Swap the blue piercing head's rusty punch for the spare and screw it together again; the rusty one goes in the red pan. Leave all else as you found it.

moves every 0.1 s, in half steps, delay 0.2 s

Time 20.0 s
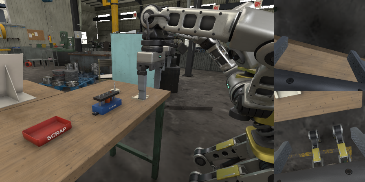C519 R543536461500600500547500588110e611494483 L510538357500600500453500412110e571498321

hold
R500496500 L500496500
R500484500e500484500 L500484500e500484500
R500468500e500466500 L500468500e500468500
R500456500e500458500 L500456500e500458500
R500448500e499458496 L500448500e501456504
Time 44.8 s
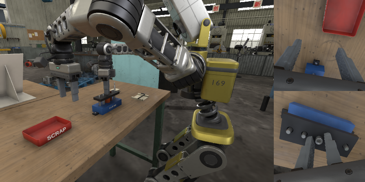C519 R461562420500600500522500598020e513508470 L437550370500600500415500552064e489486321

R500500500500618500500
R500500500500618500500
R500500500500618500500
R500500498498618500500
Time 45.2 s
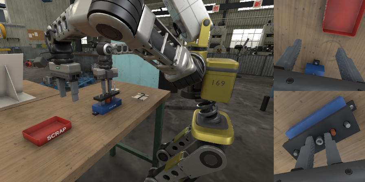C519 R461562420500600500589500545020e513507470 L437550370500600500415500552064e489486321

R500498500498618500500
R500500502500618500500
R500500500500618500500
R500500498500618500500
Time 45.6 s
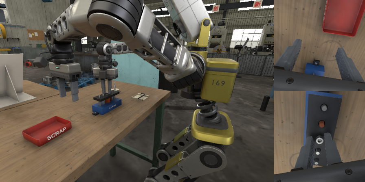C519 R461562420500600500591500459020e514505470 L437550370500600500415500552064e489486321

R500500500500618500500e505482493
R500500500500618500500
R500500500500618500500
R500500500500618500500
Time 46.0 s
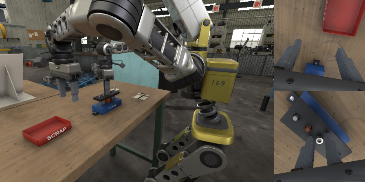C519 R461562420500600500526500403020e514502468 L437550370500600500415500552064e489487321

R500500500500618500500
R500500500500618500500
R500500500500618500500
R500498500500618500500
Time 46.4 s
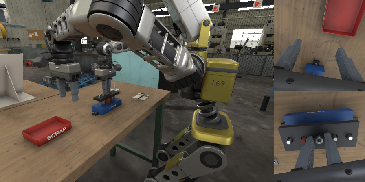C519 R461562420500600500441500419020e515499467 L437550370500600500415500552064e489486321

R500500500500618500500
R500500500500618500500
R500500500500618500500
R500500500500608500500
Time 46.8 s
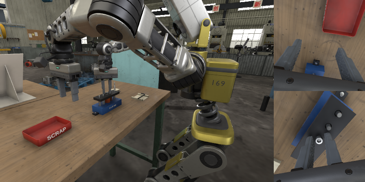C519 R461562419500600500400500494020e516496465 L437550370500600500415500552064e489486321

R500500500500568500500
hold
R500500500500504500500
hold
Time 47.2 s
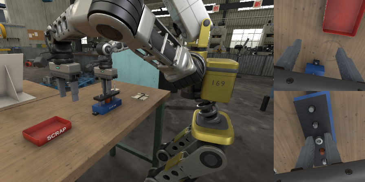C519 R461562419500600500416500554020e517494464 L437550370500600500415500552064e489486321

hold
R500500500500450500480
R500500500500400500500
R500500502500384500500
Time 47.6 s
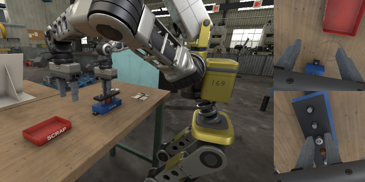C519 R462562419500600500409500542012e517495464 L437550370500600500415500552064e489486321

R500500502500384500500
R500500502500382500500
R498500502500382500500e497508507
R498500502500382500500
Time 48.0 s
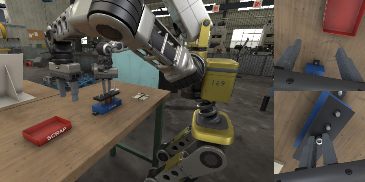C519 R462562419500600500410500457012e515498467 L437550370500600500415500552064e489486321

R498500502500382500500
R498500500500382500500
R498500500500382500500
R498500500500382502500
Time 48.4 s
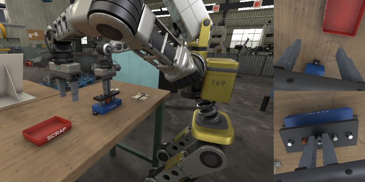C519 R462562419500600500476500403012e515501468 L437550370500600500415500552064e489486321

R498500500500382502500
R498500500500382500500
R498500500500382500500
R498500500500382500500
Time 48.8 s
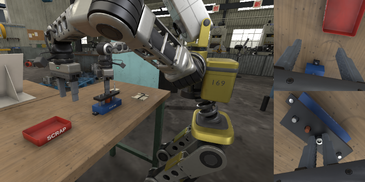C519 R462562420500600500560500420012e514503469 L437550370500600500415500552064e489486321

R498500500500382500500
R498500500498382500500
R500500500500382500500
R500500500500382500500
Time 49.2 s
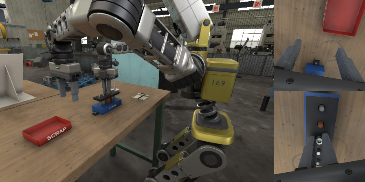C519 R462562420500600500600500496012e513506470 L437550370500600500415500552064e489486321

R500500500500382500500
R500500500500382500500
R500500500500382500500
R500500500500382500500
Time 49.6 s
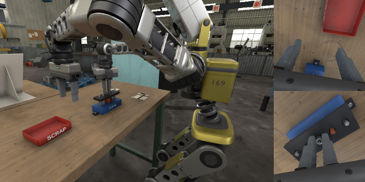C519 R461562420500600500566500575012e513508470 L437550370500600500415500552064e489486321

R500500500500382500500
R500500500500382500500
R500500500500398500510
R500500500500480500508
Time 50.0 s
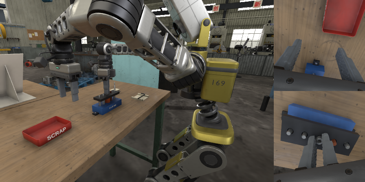C519 R461562419500600500484500599012e513510470 L437550370500600500415500552064e489486321

R500500500500568500500
R500500500500608500500e502486498
R500500500500614500500
R500500500500616500500
